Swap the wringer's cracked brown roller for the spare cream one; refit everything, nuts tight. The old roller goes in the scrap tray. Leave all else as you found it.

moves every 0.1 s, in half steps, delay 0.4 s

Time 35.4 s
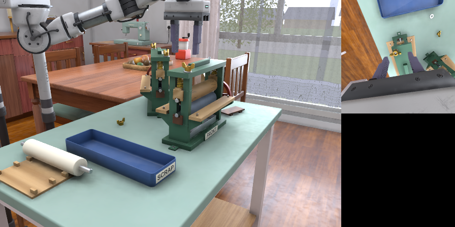C519 R509528446499600500415500553052e464494520

hold
hold
hold
R502512499
R503524500
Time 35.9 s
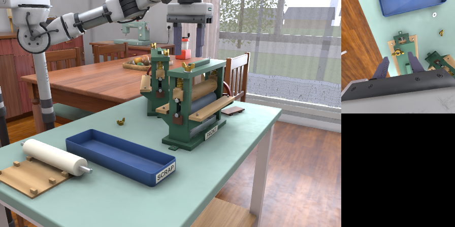C519 R509529446500600500415500553052e464494520

R503534500
R502534499
R500530500
R500522500
R500512500
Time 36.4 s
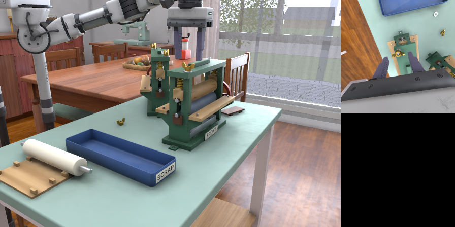C519 R510533446500600500415500553052e465496521

hold
hold
hold
R500500500501498502460
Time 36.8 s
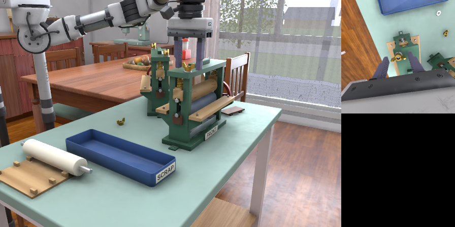C519 R510538446500600500415500553052e465499522

R500500500501498502460e497492500
R500500500500500500460
hold
R500500500500500500460
R502500499500500500490
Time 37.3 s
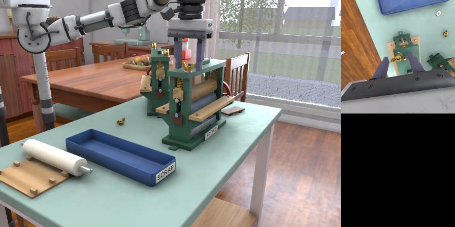C519 R510538446499600500415499552052e466499521

R502500499500476500490
R502500499500434500490
R502500499500404500500e495490503
R502500499500392500500
